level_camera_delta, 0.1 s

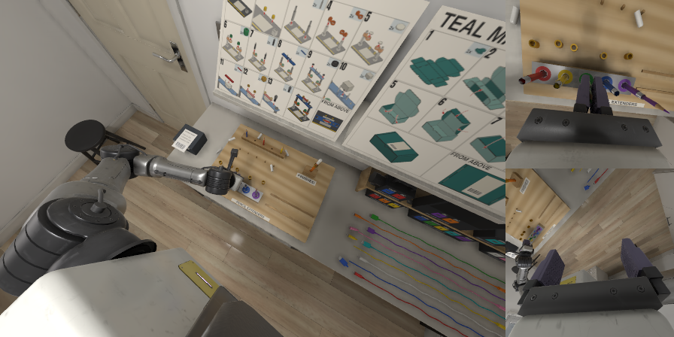R 348 218 -143, 0 100 0, 50 0 -87, 94. L -73 672 222, 21 90 38, 87 0 -49, 6. Base. Head 37 69. Camera 814, 0 93 36, 100 0 0

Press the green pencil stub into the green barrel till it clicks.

R500500500 L500500499499500500516 B500500500
